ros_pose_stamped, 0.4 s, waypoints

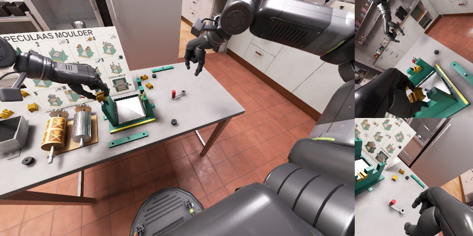R 507 -278 1012, 0 -1 -100, 99 16 0, 22, tips 15 21 124, 15 73 125, 7 44 74, -10 40 66, -21 39 59. L 539 74 957, 20 -14 -97, 0 99 -14, 10, tips 16 -30 124, 16 -65 125, 7 -45 63, -10 -43 56, -22 -41 51. Base. Camera 141 -34 1266, 53 -29 -80, -40 -91 6
right_pose: {position: {x: 0.5067, y: -0.2782, z: 1.0117}, orientation: {x: 0.647, y: 0.763, z: -0.003, w: 0.001}}
right_gripper: {position: 0.0221}
right_thumb: {thumb_x: 0.0152, thumb_y: 0.0210, thumb_z: 0.1239}
right_index: {index_x: 0.0154, index_y: 0.0726, index_z: 0.1253}
right_middle: {middle_x: 0.0066, middle_y: 0.0435, middle_z: 0.0737}
right_ring: {ring_x: -0.0096, ring_y: 0.0403, ring_z: 0.0659}
right_little: {little_x: -0.0213, little_y: 0.0393, little_z: 0.0593}
left_pose: {position: {x: 0.5385, y: 0.0743, z: 0.9574}, orientation: {x: -0.006, y: 0.993, z: -0.070, w: 0.100}}
left_gripper: {position: 0.0096}
left_thumb: {thumb_x: 0.0157, thumb_y: -0.0301, thumb_z: 0.1242}
left_index: {index_x: 0.0158, index_y: -0.0649, index_z: 0.1250}
left_middle: {middle_x: 0.0065, middle_y: -0.0445, middle_z: 0.0630}
left_ring: {ring_x: -0.0101, ring_y: -0.0434, ring_z: 0.0558}
left_little: {little_x: -0.0219, little_y: -0.0415, little_z: 0.0513}
base: {forward: 0.0000, left: 0.0000, turn_left: 0.000}

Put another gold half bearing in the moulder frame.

right_pose: {position: {x: 0.5065, y: -0.2783, z: 1.0117}, orientation: {x: 0.647, y: 0.763, z: -0.003, w: 0.001}}
right_gripper: {position: 0.0223}
right_thumb: {thumb_x: 0.0154, thumb_y: 0.0217, thumb_z: 0.1239}
right_index: {index_x: 0.0154, index_y: 0.0718, index_z: 0.1253}
right_middle: {middle_x: 0.0066, middle_y: 0.0436, middle_z: 0.0738}
right_ring: {ring_x: -0.0096, ring_y: 0.0403, ring_z: 0.0661}
right_little: {little_x: -0.0213, little_y: 0.0395, little_z: 0.0594}
left_pose: {position: {x: 0.5382, y: 0.0772, z: 0.9556}, orientation: {x: -0.006, y: 0.993, z: -0.070, w: 0.100}}
left_gripper: {position: 0.0000}
left_thumb: {thumb_x: 0.0172, thumb_y: -0.0441, thumb_z: 0.1202}
left_index: {index_x: 0.0176, index_y: -0.0511, index_z: 0.1211}
left_middle: {middle_x: 0.0066, middle_y: -0.0446, middle_z: 0.0629}
left_ring: {ring_x: -0.0102, ring_y: -0.0437, ring_z: 0.0556}
left_little: {little_x: -0.0212, little_y: -0.0407, little_z: 0.0514}
base: {forward: -0.0001, left: 0.0001, turn_left: 0.000}
